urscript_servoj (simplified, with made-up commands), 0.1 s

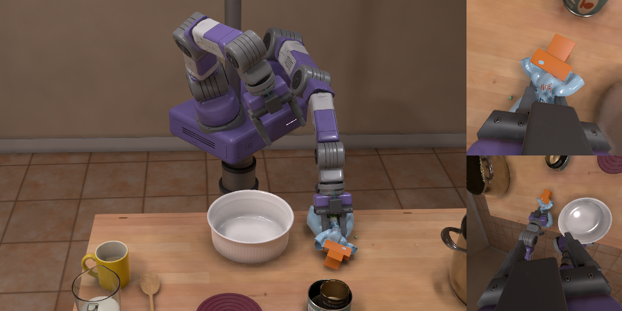R joints 37 25 27 52 -8 90 13, 497 -386 362, 26 32 -91, -45 -80 -41, 80. L joints -34 92 6 29 -27 43 3, 600 -278 20, 38 -31 -87, -68 -73 -4, 31. Torso joints 277. Camera 1342 -1452 1159, -58 61 -54, 73 69 0
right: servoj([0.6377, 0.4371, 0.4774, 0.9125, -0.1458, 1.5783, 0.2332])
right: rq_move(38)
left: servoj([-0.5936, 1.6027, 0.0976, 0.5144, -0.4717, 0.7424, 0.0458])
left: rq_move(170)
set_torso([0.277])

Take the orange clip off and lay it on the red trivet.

right: servoj([0.6373, 0.4383, 0.4772, 0.9105, -0.1461, 1.5791, 0.2330])
left: servoj([-0.5885, 1.6088, 0.1055, 0.5033, -0.4662, 0.7465, 0.0371])
left: rq_move(197)
